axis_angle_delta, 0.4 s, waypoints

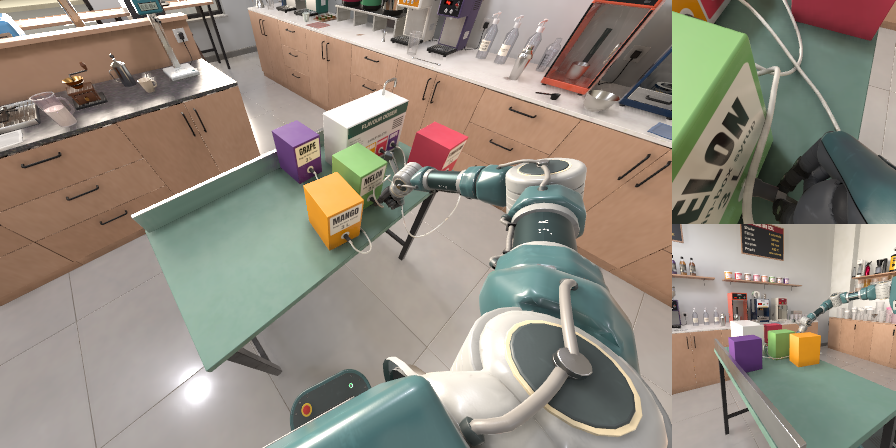R 595 -417 52, 29 54 -79, 26 -84 -48, 0, tips 12 43 122, 16 58 126, 6 45 63, -10 42 56, -22 42 51. Base. Camera 117 -39 691, 56 -24 -79, -40 -92 -1

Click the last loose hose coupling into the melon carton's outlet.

position: 1.0 0.6 0.3; rotation: 0.33 -0.82 0.46 1.2; gripper: 0.0; thumb: 0.7 3.1 -1.8; index: 0.8 -4.0 -2.3; middle: 0.0 0.0 0.0; ring: 0.0 0.0 0.0; little: 0.0 0.0 0.0
base: 0.0 0.0 0.1
